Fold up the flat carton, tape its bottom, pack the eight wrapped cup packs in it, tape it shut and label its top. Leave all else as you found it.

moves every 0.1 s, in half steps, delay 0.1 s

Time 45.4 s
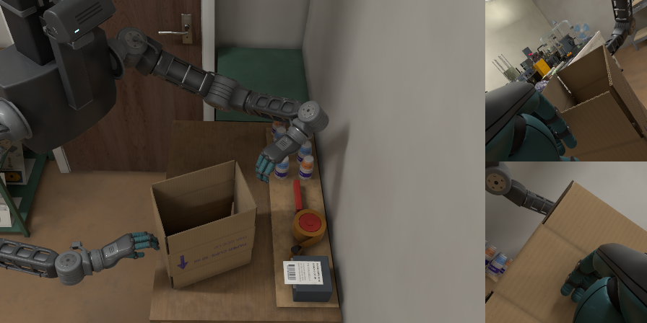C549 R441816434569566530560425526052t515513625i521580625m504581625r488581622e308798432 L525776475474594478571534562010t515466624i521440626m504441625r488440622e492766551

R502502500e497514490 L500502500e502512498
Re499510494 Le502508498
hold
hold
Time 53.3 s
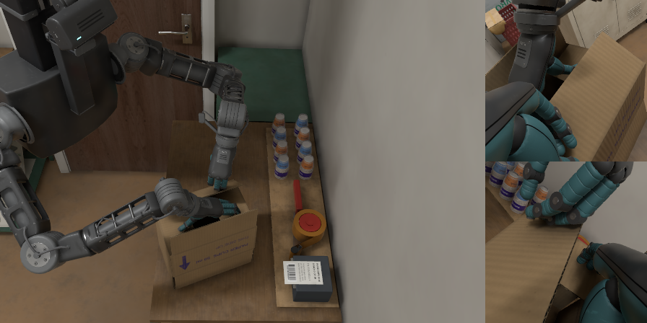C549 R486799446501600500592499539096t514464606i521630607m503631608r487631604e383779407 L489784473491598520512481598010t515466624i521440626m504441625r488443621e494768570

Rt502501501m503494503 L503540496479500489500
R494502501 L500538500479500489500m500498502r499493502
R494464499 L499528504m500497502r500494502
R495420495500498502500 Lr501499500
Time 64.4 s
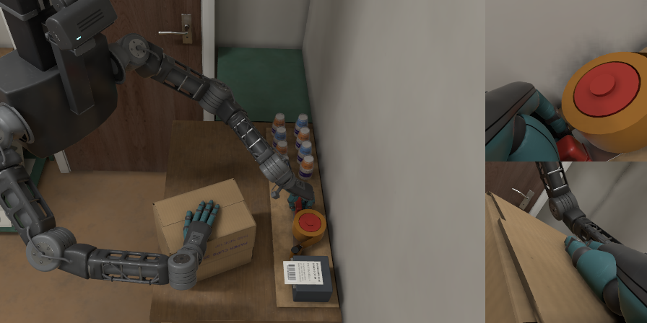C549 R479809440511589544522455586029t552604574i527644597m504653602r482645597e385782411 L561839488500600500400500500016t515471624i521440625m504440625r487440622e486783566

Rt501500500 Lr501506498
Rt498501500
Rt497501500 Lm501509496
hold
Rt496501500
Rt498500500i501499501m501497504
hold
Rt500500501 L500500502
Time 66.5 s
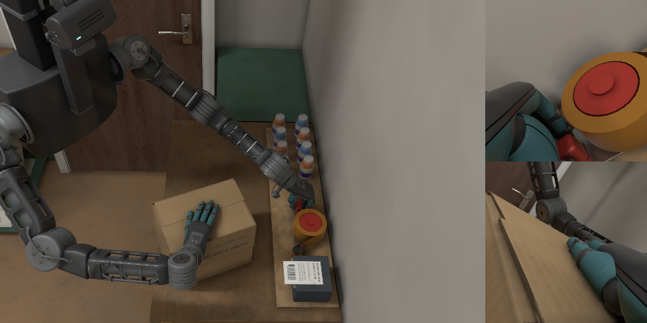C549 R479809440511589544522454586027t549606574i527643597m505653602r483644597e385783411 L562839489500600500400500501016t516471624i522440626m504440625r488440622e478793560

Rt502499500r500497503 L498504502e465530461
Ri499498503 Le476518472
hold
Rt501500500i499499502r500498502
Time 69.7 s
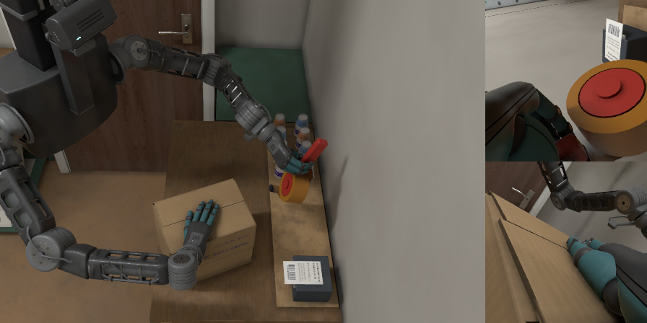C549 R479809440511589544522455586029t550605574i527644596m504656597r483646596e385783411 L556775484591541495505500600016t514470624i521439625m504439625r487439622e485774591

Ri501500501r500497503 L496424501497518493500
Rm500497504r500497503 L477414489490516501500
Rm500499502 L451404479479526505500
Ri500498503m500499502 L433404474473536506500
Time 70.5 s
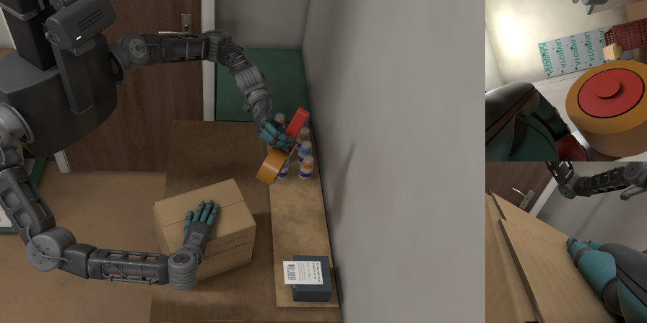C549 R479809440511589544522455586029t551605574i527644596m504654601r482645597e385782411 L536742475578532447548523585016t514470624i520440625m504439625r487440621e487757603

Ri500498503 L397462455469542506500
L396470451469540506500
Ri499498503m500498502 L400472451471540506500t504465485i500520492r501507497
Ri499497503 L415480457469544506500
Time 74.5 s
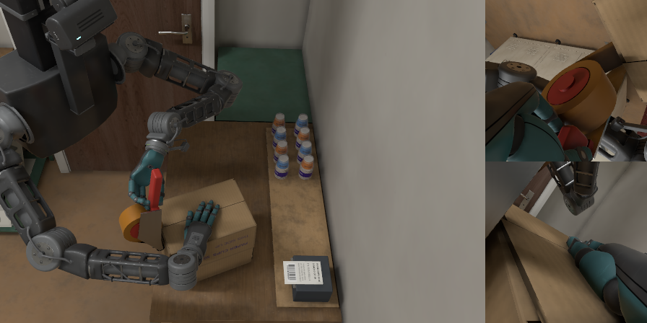C549 R479809440511589544522454586028t551605574i526644596m504653601r482645597e385783411 L449761435528506404578440519007t531463622i516435626m504447622r488441620e494769560

Rm500496505 Lt480475489i503530488
Rr501497504 L502498500t478475488i503529488r500502500
L510486503496504501500i502527490
L523468509491506507500
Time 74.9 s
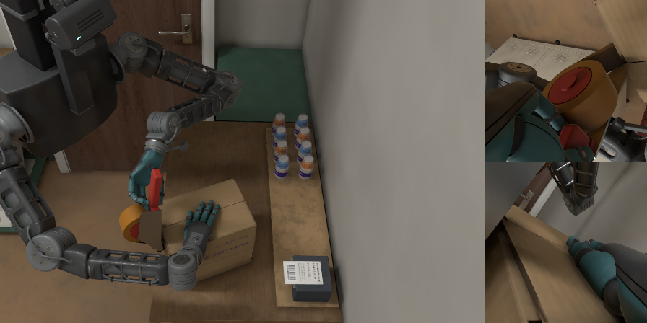C549 R479809440511589544522454586028t550605574i527643597m504654602r482645597e385783411 L449761435528506404578441519008t533464622i521434627m504448621r488443620e494769560

L540458516487506518500t476473487i499527490r500502500
L547460521485504530500
L551470524484502538500
L551478524483502544500t478474487i501528489m501504498r500502500
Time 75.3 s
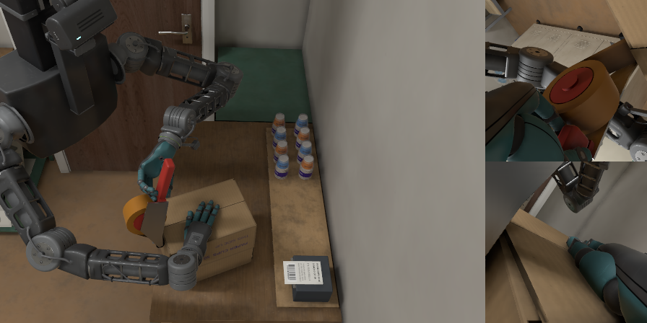C549 R479809440511589544522454586028t551605574i527643597m504654602r483645598e385783411 L456753438523501403588458520009t530464623i519434627m504446622r488445620e495766568

Rr500496503 L553486524485502550500
L557494524484500556500
Rr500497502 L559500525485498548500i500530487r500502499
Rr500497503 L559502527489498533500
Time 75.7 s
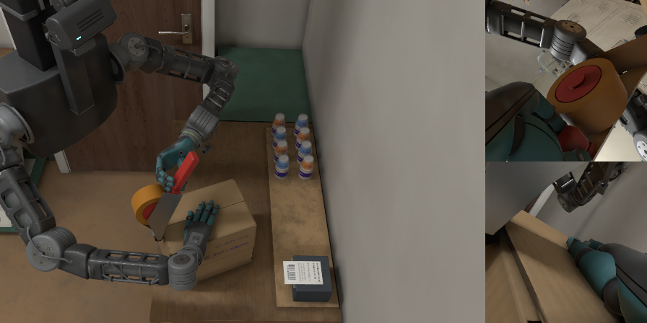C549 R479809440512589545522454586028t551605574i527643597m504653602r482644597e385783411 L466751443522499402597495522011t528465623i520434627m504444623r488447620e492770580

R496500497492500503500r501496504 L547504523493500517500i499526490
R497476493490502503500 L534504515497500510500t479471486i497525490
R503464466485500504500t502499501r501496504 L527504510
R515464427485500504500t504499500i500501500r500500501 L525502510i499528489
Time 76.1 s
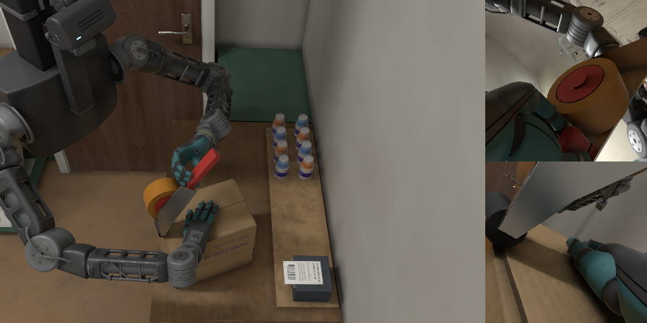C549 R479807439511591541523458588026t551605574i527641599m504650605r483641600e385782411 L474752446522498402597511522011t528466623i521435627m504445622r488448619e485779584

R512472401483500504500t504499500i500502498m500502497r499502499 L534502515i499527490
R499482393485500504500m500503496r499503497 L545502521
R474488403485500504500i500502497m500503496r500503497 L557504526502500498500
R451488418485500504500i500503497m500502498r500502498 L568502532i500528489e495496518
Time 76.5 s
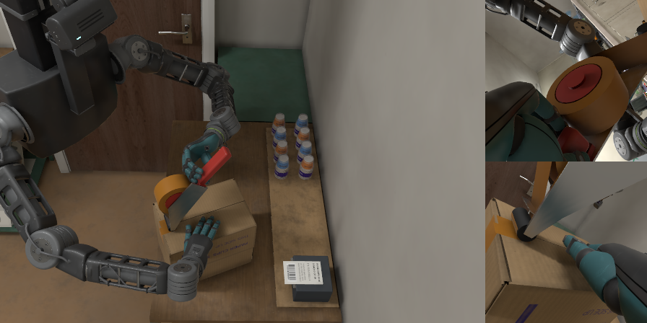C549 R479802419508595531524468592027t555604575i527641600m504652603r482643599e389772407 L482752450522498403597511522011t527466623i520435627m504444623r488448619e484780585

R442488441485500504500i500503497 L578500536e498492516
R443490463488500502500 L581502538e498494512
R455496491i500502498 L585502539e494508499
R470502514498500502500 L585500539i503528488m501508496e495512493
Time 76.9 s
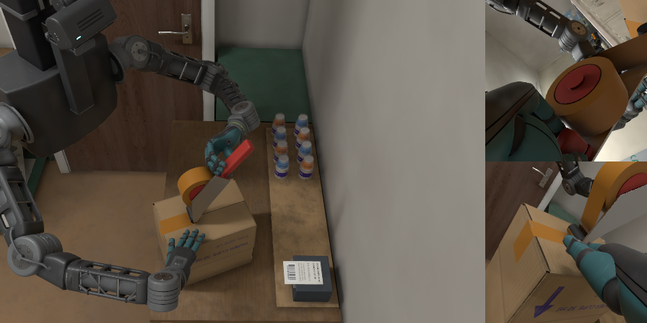C549 R468799408506597522524477594029t555604575i527643598m504653602r482645598e381770400 L498752457522498402597511522012t525466623i517435626m504443623r488449619e483780588

R480504542 L583500538e499508490
R483506562i499500500 L582500536e500510484
R487518559i500499501 L576500533e503508480
R494534540i500499501 L566502530
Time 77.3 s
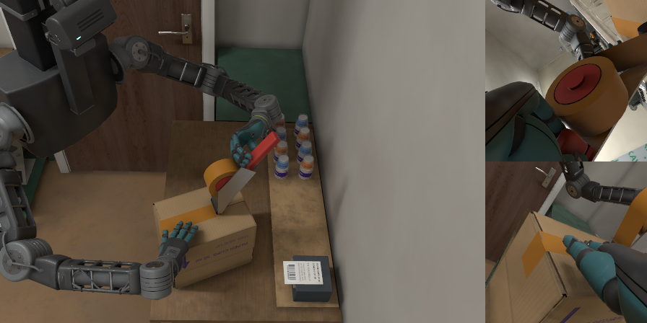C549 R464800417506597522524478594030t555604575i527645595m504653602r482645598e374775399 L515752464522498402597511522012t525467623i517436626m504443623r488449619e482782586

R499538520i500499501 L561502527500498502500
R501532508e495506503 L561504527497498508500e501508478
R499526504 L553508524496498512500e498514475
R500520502 L542508520498498514500
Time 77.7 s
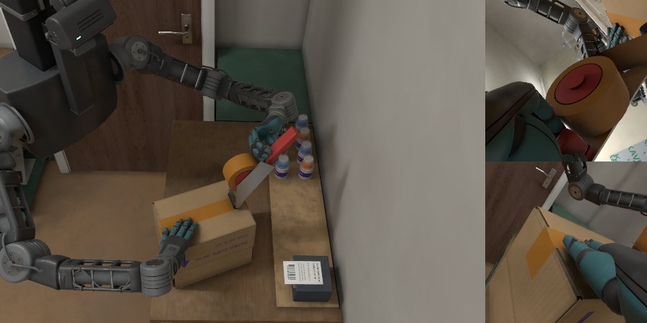C549 R463806420507597524524475594032t555604575i527646594m505657597r483647595e372778400 L528752469522498403596515522012t524467623i517436626m504443623r488449619e483783582

Ri499497504 L519502511493490533500
Ri499496505r499496504 L496500499487480561500
Ri499495505m498495506r498496505 L479502493481478578500i503526489m501510495r500499501
Ri498495505m498495507r498495506 L479500495474480579500t488467485i502524490e430570496
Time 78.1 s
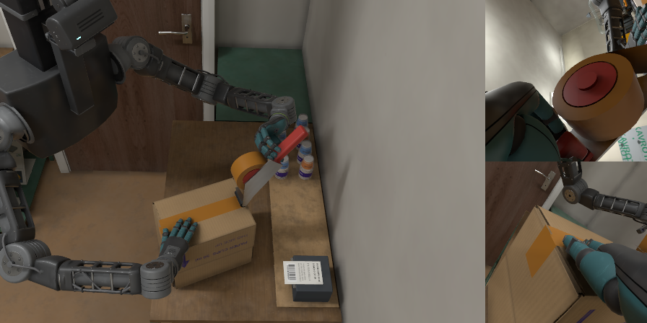C549 R464806421507596525524473594033t555604575i527646594m505657597r483647594e372779400 L531753470531501405585545528015t518470624i518439625m505442624r488446620e479788581

Rm499494507r498495505 L490494499479488558500i503521492r501503499e445554488
Rm499493508r498495506 L502492502487494531500t495464485r501507497e475526488
Rr499494506 L521496511i503516494m500509496e499502494
Ri500496505m499492509 L536506519i500511496e509494493
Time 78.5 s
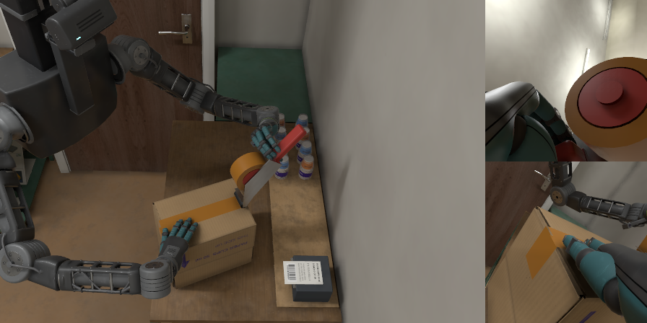C549 R464806421508596526524473593032t555604575i527645594m504656598r482647595e372779400 L530752470538502407561574527015t508474624i521444624m506442623r487441622e469798581

Ri500496505r499494506 L538520518500500500500e507496491
Ri500495505m499492509 L527536512500500502500t501463485r501510496e497506490
Ri499495506r499494507 L511538508494500511500t504463485i500508496r501512495e478522483
Rm499492510 L499534504487498522500t510463486i500504498m499510495r501515494e462536472
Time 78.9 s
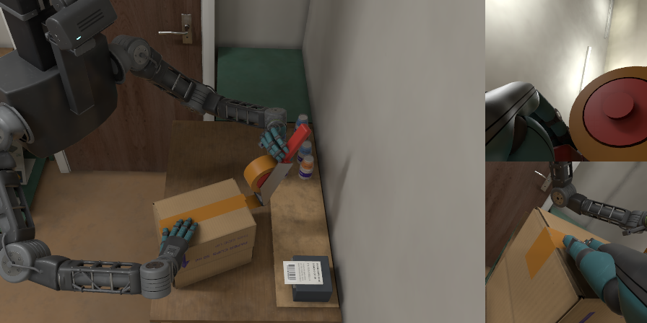C549 R464806421508596526523473593031t555604575i527644595m504656599r482645596e372779400 L536756473538502407561575527014t502474623i521447624m506442624r487437623e470798579

Ri499495506m499491510r499494507 L496526499478496537500t511463486e447546464
Rm499490511 L496520497471494548500t512462486r501514494e431552447
Ri499495506m499492509 L498514500467494560500t512462486r502512495e422550440
Rm499491510 L496512499464498568500t514461486i500503499r502513494e416546435
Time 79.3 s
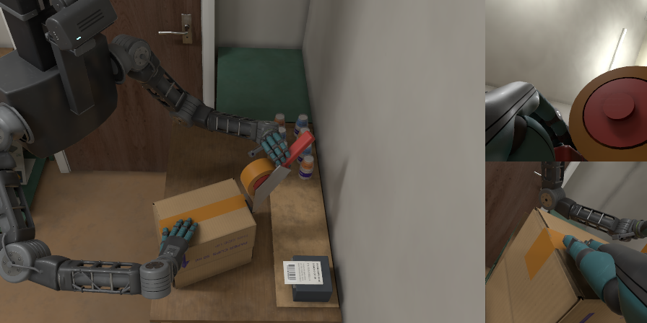C549 R464805421508596526523472593030t555604575i527643597m504655601r482645598e372779400 L536762473540498409537592515014t501475623i521448623m505443623r487436623e460806572

L496508501472500553500t519461486i500501500m500510495e438530455
Rm499490510 L496504499486500528500t526461486i499509495m500507496r500513494e467514477
Ri500496505 L498498500t531461487m500507497r499514494
Lt533460486r498514494
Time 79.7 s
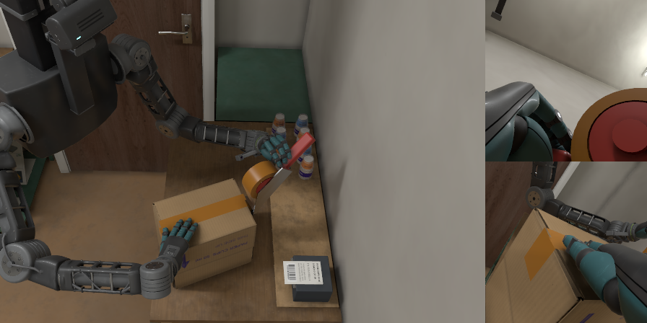C549 R464805421508596527523472593030t555604575i527643597m504654601r482644598e372779400 L536763473542497409510599502011t494474622i520454621m505442623r489432623e448812563

Ri499495505m499490510 Lt534459485i500503499m500508496r498513495
Ri499492508r499496505 L494506497
Ri500496504r499496504 L494518497r498513495
L494528497t534459484
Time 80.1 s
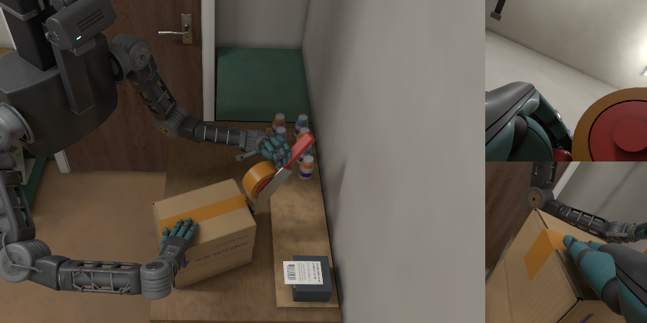C549 R464805421508596527523472593029t555604575i527643598m504654601r482644599e372779400 L537764473542497409511599502011t495474622i520453621m505442624r489431622e448812563

Ri499497503 L494532497497500504500r498512495
Ri499497503 L494522497514502476500
Rr499497503 L496508497536504436500r498511496e564474536
L515486508549506414500e602450549
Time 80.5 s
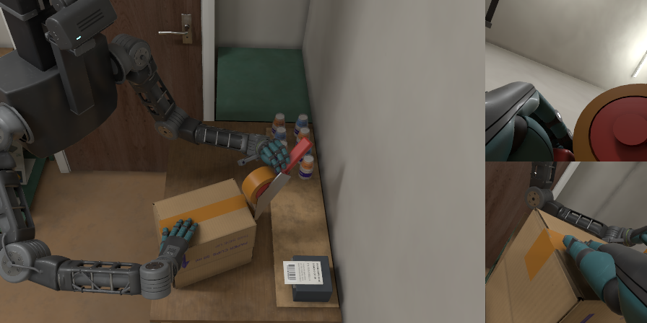C549 R464805421508596527523472593030t555604575i526643597m504654601r482644598e372779400 L536769473541498409524597508012t499474623i521451622m505442623r488432621e447813562

Rm500489511 L542474520547508414500i499509495r499507498e615432543
L559452527536506432500t523459483i499515493r500503500
L560436529525504451500t517462484i499521490r500500501
R498494500 L534414517519502466500t510465485i498525488m500510495r501499502
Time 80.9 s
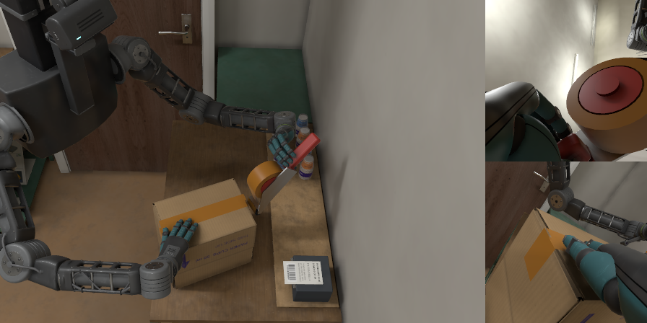C549 R464805421508596527523472593030t555604575i527643597m504654601r482644598e372779400 L545763476537502407571563530015t520472625i523441625m504441624r487440619e469801570

R498460500m500488512 L502398502514500472500
R498422500i500497502 L470386485511500477500t506465485i501524488r501501501e536458517
R500392498i501502498m501493507r501502498 L453384477509500483500t502466486r501502500e532460519
R502412498i501503497m500507494r501503497 L470428467516490488500
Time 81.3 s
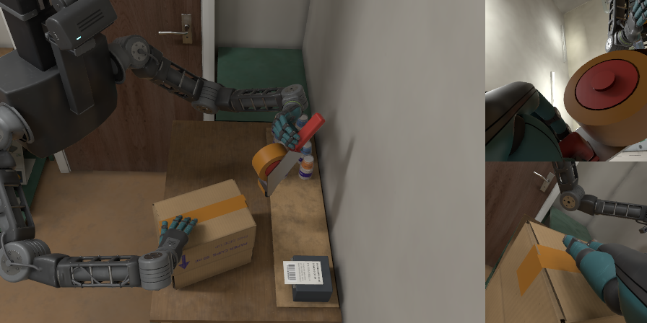C549 R463795421506597523524476594022t555604575i526640601m504643612r481641601e373776399 L544743476538504407582544535014t524473625i520442625m504444623r488439621e480790572

R502456500i500503497m500509492r501503497 L508498461527476492500t501465486i500524488r500502500
Rm500509490 L535552457535466495500
Ri500501499r500501499 L541562455535464495500t499466486r500502500
L541562453535464495500
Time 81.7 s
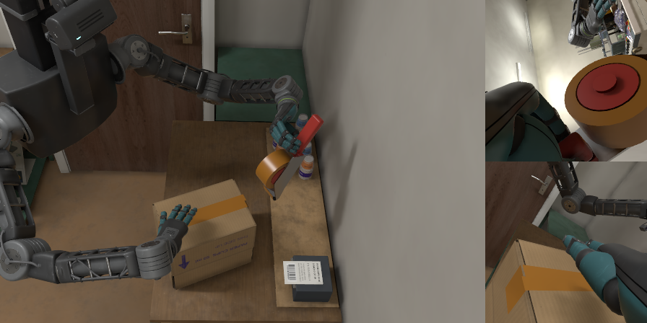C549 R463786421505597522524477594028t555604575i526643597m504651604r483644598e375771397 L546744469554518418577529557014t522473625i519442625m504444622r488442620e484783576

Rm500502498 L543562454537464495500
L543564454537462495500t500465486m501507497r500502500
L543564456537462495500
L531546466527474496500t498465486i501524488
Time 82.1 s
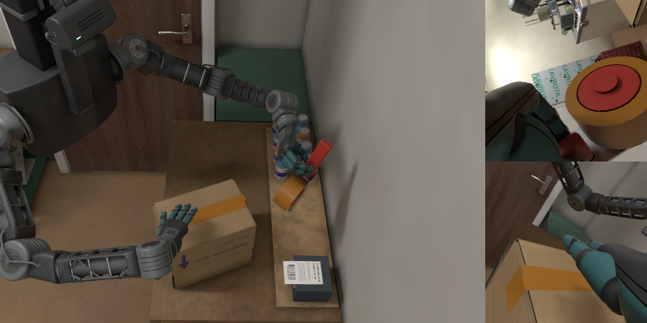C549 R463786421505597522524477594030t555604575i527644597m504654601r482645597e375771397 L555758460573534441560508579014t522473625i519442625m504444622r488444620e489777576

R500500498 L514520484512488498500r500502499
hold
Lt497465486i500525487
hold
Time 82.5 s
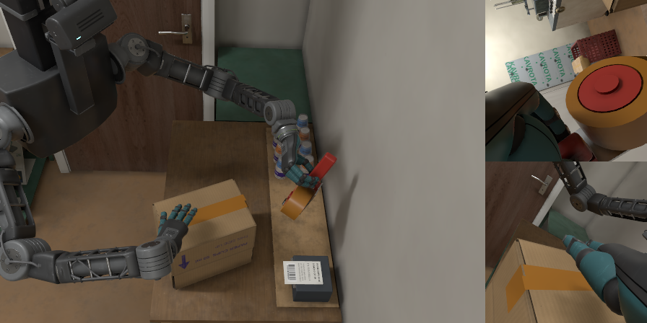C549 R463787421505597522524477594030t555604575i527644597m504654601r482645597e375771397 L558762458579537451553500585015t521473625i519442625m504444623r488444620e491775572

hold
L502498498
L502496498t497464486
R500500498
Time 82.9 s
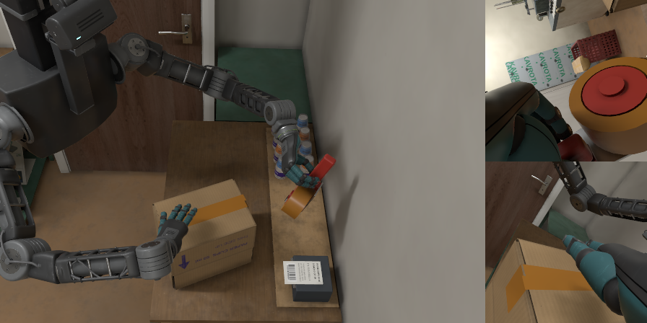C549 R463786421505597522524477594030t555604575i527644597m504654601r482645597e375771397 L558762457579537451553500585015t519474625i521443625m504443623r488443621e491775572

hold
hold
L500522500
L502546498500496502500t497463485
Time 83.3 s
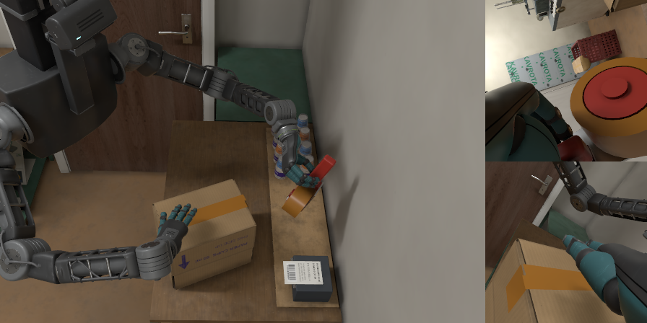C549 R463786421505597522524477594030t555604575i527644597m504654601r482645597e375771397 L558762457579537451553500585016t518474625i521444624m504443623r488443621e491774571

L517562492501478508500
L533556485502458514500
L542552478503446519500
L544552478503444519500
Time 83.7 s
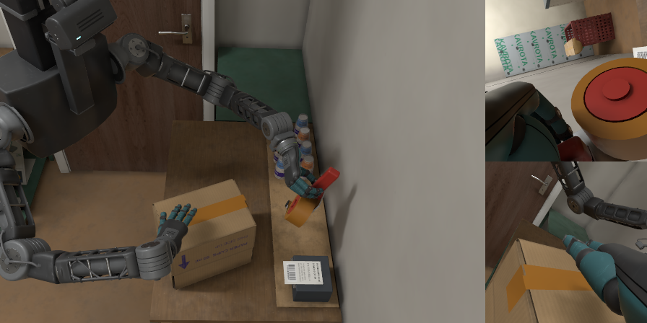C549 R463787421505597522524477594030t555604575i527644597m504654601r482645597e375771397 L563774456584543467536502593016t517474625i521444624m504443623r488442621e489778569

L545552480501444518500
L547554481501444518500
L547554481503442519500
L543554482503442519500
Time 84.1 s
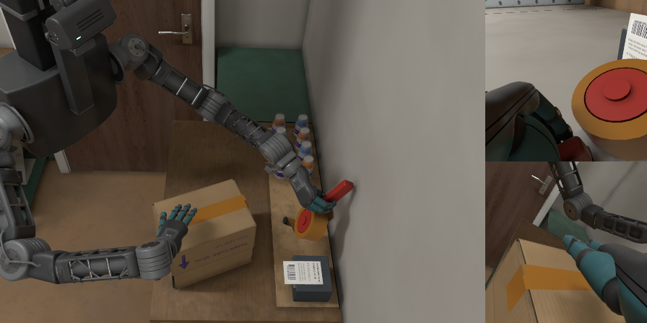C549 R463787421505597522524477594030t555604575i527644597m504654601r482645597e375771397 L572786453584554500498502600016t517474625i521444624m504443623r488442621e486783552

L533552499497444518500t497463486i498524487m500507497r501503499
L524552518493446519500
L518552531489446521500
L518552531489446521500t499463485r500502500
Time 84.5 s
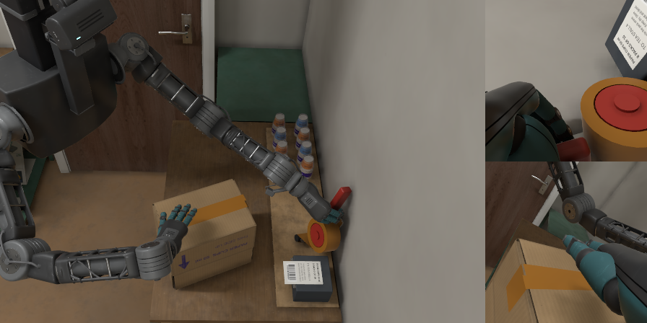C549 R463787421505597522524477594030t555604575i527644597m504654601r482645597e375771397 L578797455571564530460501592016t514475625i521445624m504443622r488442621e482781535

L519562533489446521500
L517572539491446521500t509462485i499520488r500504499
L503554551483446520500t517463487i499518490m501511496r500504499
L492552570477444521500t521460486i500505498m500507498r500503499
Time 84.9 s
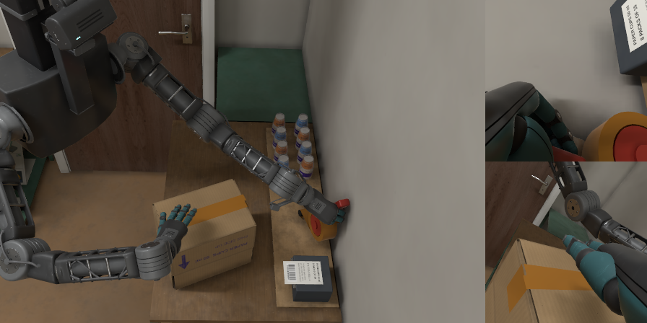C549 R463787420505597522524477594030t555604575i527644597m504654601r482645597e375771397 L579806460549573547430501572011t495475622i520455620m504442623r488443621e481776525

L489560591470440524500
L486568595464438525500i500499501r500503499
L481572586456444524500t529456489
L474570571453452517500
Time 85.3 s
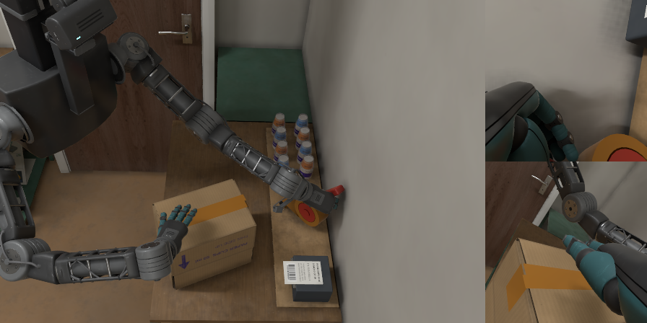C549 R463787420505597522524477594030t555604575i527644597m504654601r482645597e375771397 L575812474524582552409500542015t479483617i520458618m504448621r488445620e480778526

L467570560452458511500e481564564
L462572553451460505500t541449494e473572573
L456586550444462498500e454592582
L444620550437464499500e431606585
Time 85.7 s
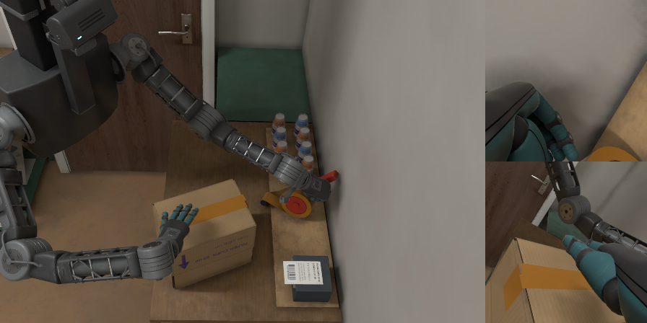C549 R465786420506597522524477594030t555604575i527644597m504654601r482645597e375771397 L571817485504592538401498516015t471484612i520458619m504448621r488443621e479784533

L439642546436472499500t544451497r500503499
L488506496498500500500t544453499i500502499
L496500497t539456496m500499501
L512470498497502493500t522463491i499513494m500503499r501514494
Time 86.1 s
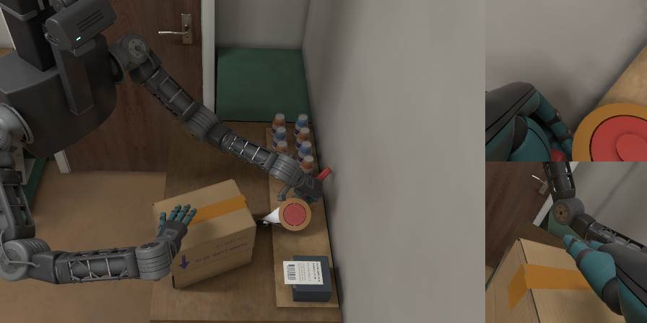C549 R462787421505597522525477594030t555604575i527644597m504654601r482645597e375772397 L565821487497595532401494509013t493474621i520448623m504444623r488435624e476789537

L505500505t518464489i500511494m501507496
Lt517464489i500508496m501508496
L502492498499502494500t516465489i501507496
L491482495503514490500t514465489i500506497
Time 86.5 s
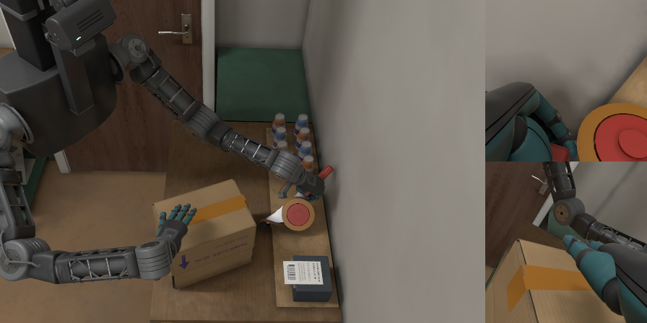C549 R463786421505597522524477594030t555604575i527644597m504654601r482645597e375771397 L566820487498596530401495509010t494473621i520452621m505443624r489434624e477789537

L475468492508528487500t513465489
L459458488511538481500t511465489
L450456485511542477500t509466489
L442458483514538476500
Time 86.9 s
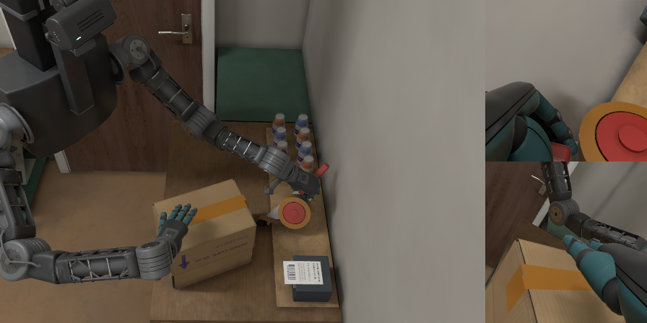C549 R463786421505597522524477594030t555604575i527644597m504654601r482645597e375771397 L561814485514593533404504529012t496473622i521449623m505442624r488435624e474793542

L441460485516532476500
L450454485515522478500t507466488r500512495
L464442483513510480500
L488436472510496485500
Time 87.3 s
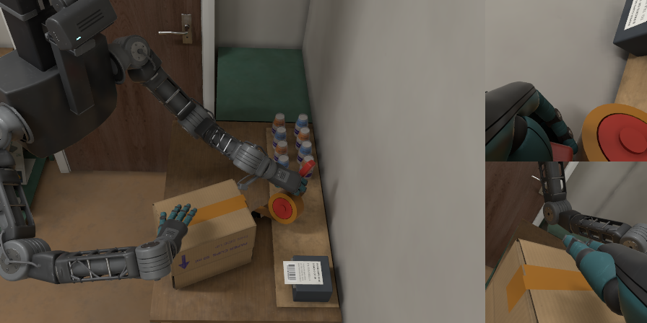C549 R463787421505597522524477594030t555604575i527644597m504654601r482645597e375771397 L550805483536585538413515548012t496473622i521449622m505442624r488437623e470799551

L512440461505482491500
L538456449501466494500e531444412
L551474443499456496500e536422402
L548488446496454499500e529416401
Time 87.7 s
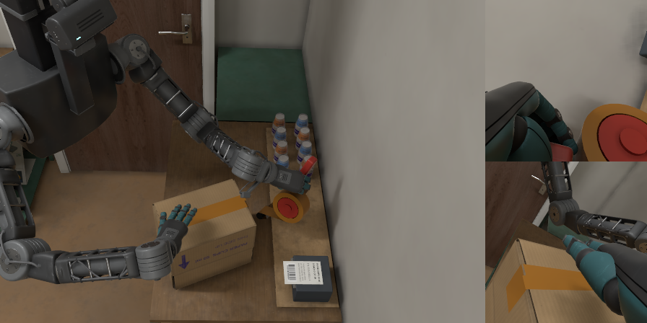C549 R463786421505597522524477594030t555604575i527644597m504654601r482645597e375771397 L554795475535582546408520534011t496473621i521450622m505443624r488437623e474793540

L537496457496460501500
L520500475496476501500
hold
Li499507497r501511496
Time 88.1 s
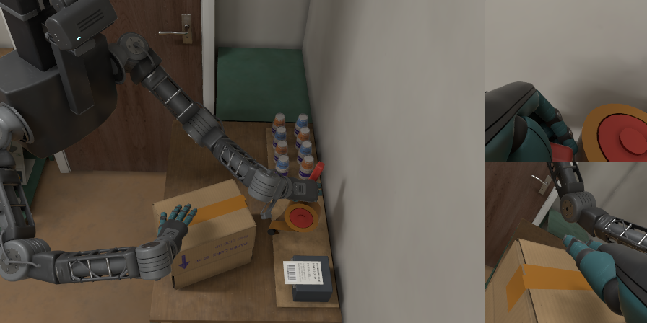C549 R463786420505597522524477594030t555604575i527644597m504654601r482645597e375771397 L560794468523583551403520511011t496473621i521450622m505443624r488437623e477778522

hold
L500498498
hold
L501494496497498493500
